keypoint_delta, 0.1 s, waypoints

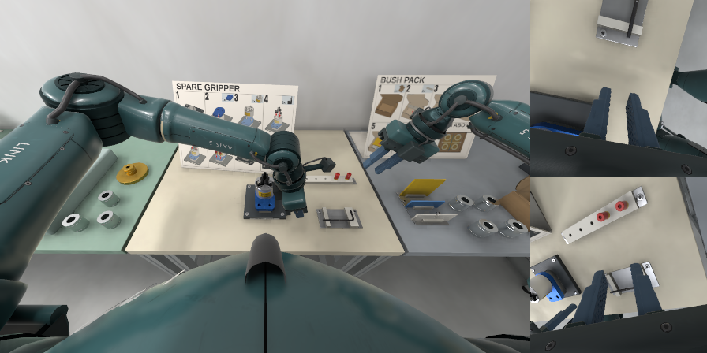R 298 342 345, -33 94 11, 91 35 -22, 28. L 91 413 253, 28 96 0, 0 1 -100, 20. Base. Head 0 48. Camera 1341, 0 74 67, 100 0 0

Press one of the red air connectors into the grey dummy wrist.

R437553564558527481564501483 L414479500502499498502499498 B500500500 E504499
